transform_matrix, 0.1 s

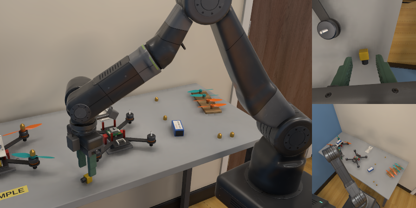R 335 467 51, 0 0 -100, -99 -13 0, 42. Camera -379 734 624, 74 -51 -45, -56 -83 3
matrix: 0.130 -0.991 0.004 0.335 -0.991 -0.130 0.001 0.467 0.000 -0.004 -1.000 0.051; gripper: 0.042

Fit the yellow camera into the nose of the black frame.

matrix: 0.147 -0.989 0.004 0.335 -0.989 -0.147 0.000 0.467 0.000 -0.004 -1.000 0.044
